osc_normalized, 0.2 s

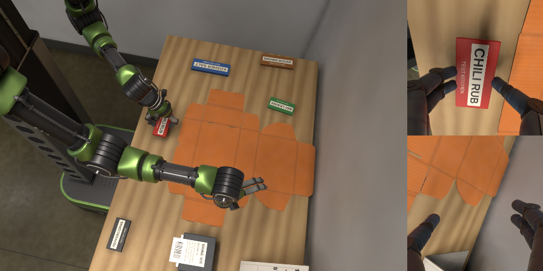R 704 -204 177, 53 37 -77, 63 44 64, 106, tips 0 -62 145, 12 61 146, -12 61 146. L 348 44 48, 0 0 -100, 100 -4 0, 48, tips 0 32 144, 12 -33 146, -12 -33 146. Base. Camera 599 -507 1200, -6 42 -91, 98 20 2

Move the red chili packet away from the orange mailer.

[-0.001, 0.003, 0.001, 0.000, 0.000, 0.000, -0.68, 0.000, 0.000, 0.000, 0.000, 0.000, 0.000, 0.000, 0.000, 0.000, -0.008, 0.337, 0.010, 0.000, -0.002, 0.317, 0.46, 0.000, 0.000, 0.000, 0.000, 0.000, 0.000, 0.000, 0.000, 0.000, 0.000, 0.000, 0.000]
